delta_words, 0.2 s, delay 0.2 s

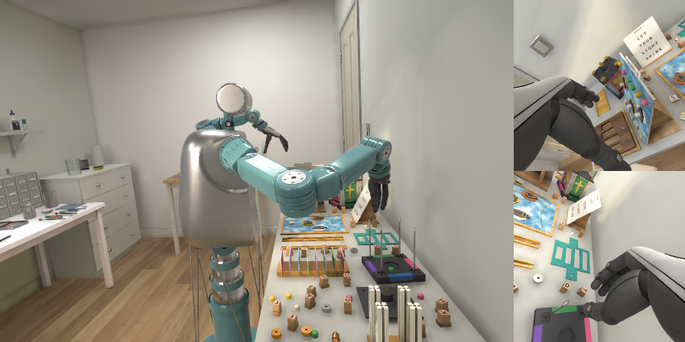R 361 303 925, -5 100 3, 62 1 79, 22, tips 15 28 124, 21 65 125, 4 66 125. L 89 173 1645, 0 100 0, -100 0 -4, 96, tips 15 12 123, 21 -106 124, 4 -106 125. Base. Camera 507, -1 17 99, 100 8 0

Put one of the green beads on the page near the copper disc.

R right 4 up 6 near 45 ccw 18 tipleft 1 open 1t500500500i500500500m500501500 L right 0 B500500500
